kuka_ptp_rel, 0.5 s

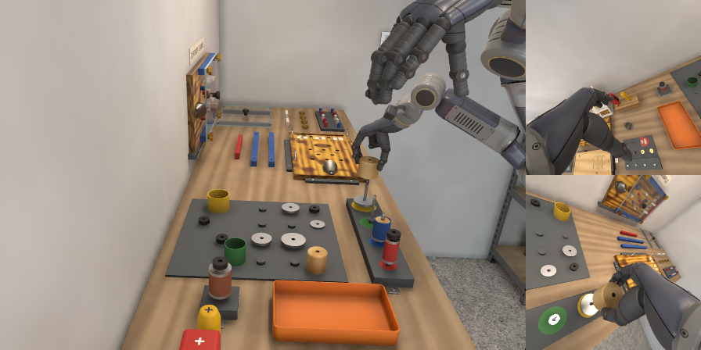R joints 46 -18 -12 133 -19 -81 23, 280 -383 148, 0 -1 -100, 48 -88 0, 46, tips 15 17 125, 24 78 125, 7 78 125, -10 43 56, -22 41 51. L joints -59 92 53 97 -74 -97 -33, 506 106 459, 0 0 -100, -100 0 0, 96, tips 15 12 123, 21 -106 124, 4 -106 125, -13 -107 122, -28 -104 102. Torso joints 735. Base. Camera 821 569 574, -24 -88 -41, -97 24 4

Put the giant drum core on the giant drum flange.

R: PTP_REL {A1 -0.05, A2 -2.84, A3 1.00, A4 -2.24, A5 0.09, A6 5.10, A7 0.67}
R: GRIP(31.4)
R: SET_thumb({thumb_x -1.2, thumb_y 0.0, thumb_z -0.9})
